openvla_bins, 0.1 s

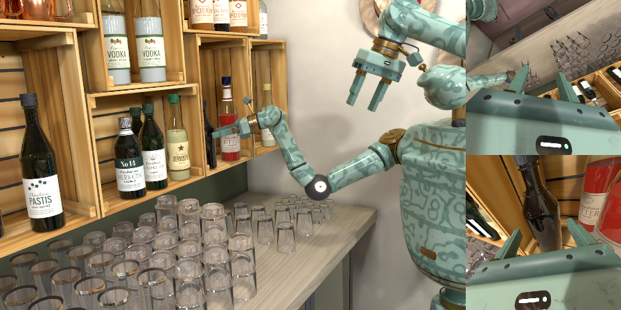R -55 -81 1484, -95 25 17, 12 -22 97, 91. L 315 -127 996, -31 89 32, -91 -18 -37, 55. Camera 630, -6 -98 -21

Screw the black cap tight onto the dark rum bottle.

140 126 126 128 128 128 210 128 128 128 128 128 128 129
